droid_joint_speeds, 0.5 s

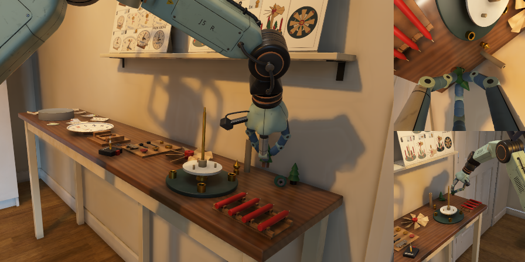R joints 33 26 81 40 52 -78, 577 -242 109, 46 20 -87, 79 36 50, 14, tips 0 -14 146, 13 8 146, -14 8 146. Torso joints 124. Base. Camera -22 -582 305, 71 67 -22, 69 -72 4

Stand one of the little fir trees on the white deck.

[0.00, 0.09, -0.18, 0.05, 0.61, -0.81, 1.00, 0.000, 0.000, 0.000, 0.000, 0.000, 0.000, 0.000, 0.000, 0.000, 0.000, 0.000, 0.000, 0.000]
